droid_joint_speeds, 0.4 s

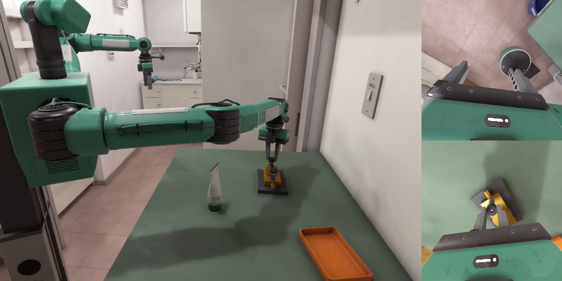R joints 90 13 -96 47 -86 85 -2, 787 -127 1098, 0 -1 -100, 59 -81 0, 23. L joints 12 119 -5 110 120 -87 15, 419 526 1318, 0 0 -100, 0 -100 0, 110. Torso joints 781. Base. Camera 188 -931 1546, 35 86 -36, 92 -38 -1

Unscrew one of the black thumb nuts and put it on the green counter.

[-0.01, 0.01, 0.02, 0.02, -0.02, 0.00, -1.22, 1.00, 0.00, 0.00, 0.00, 0.00, 0.00, 0.00, 0.00, 0.00, 0.000, 0.000, 0.000, 0.000]
